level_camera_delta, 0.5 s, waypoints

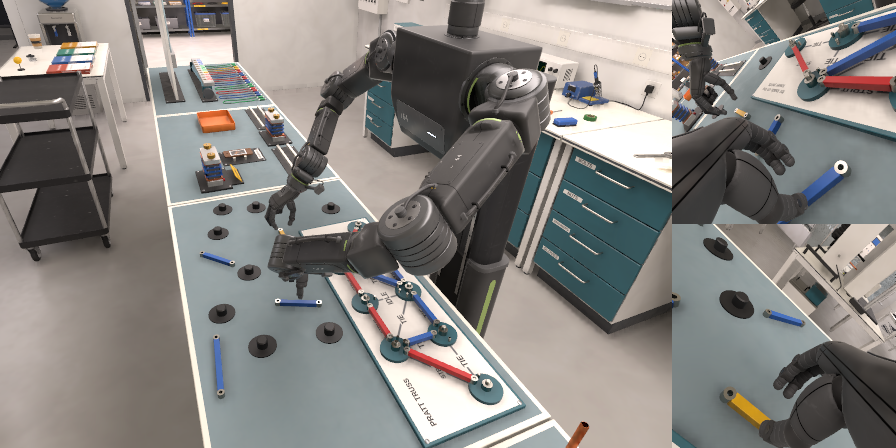R -137 686 1028, 0 100 0, -92 0 -39, 31, tips 13 18 105, 20 61 105, 5 61 105, -9 34 56, -18 33 50. L -63 686 752, 1 100 1, -2 1 -100, 27, tips 13 -20 104, 20 -60 105, 6 -59 105, -8 -34 56, -18 -33 50. Base. Camera 737, 2 55 83, 100 -3 0

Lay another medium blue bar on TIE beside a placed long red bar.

R500500500500500500501t500500499i499500500m500500500l500500500 L499509500500500501503t500502500i500499500m500499500r500500500l500500500 B500500500
